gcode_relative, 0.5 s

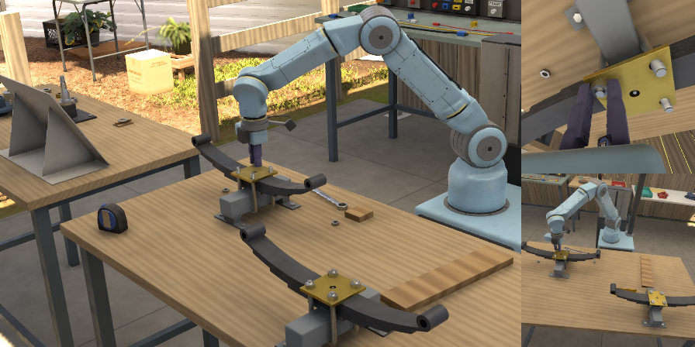R 523 -328 126, 1 0 -100, 23 97 0, 16. Camera 1645 1115 824, -57 -73 -37, -77 64 -7

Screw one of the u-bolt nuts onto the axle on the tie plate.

G91 G1 X5.2 Y-5.6 Z-0.2 A0.5 B0.0 C-59.7 S6.3
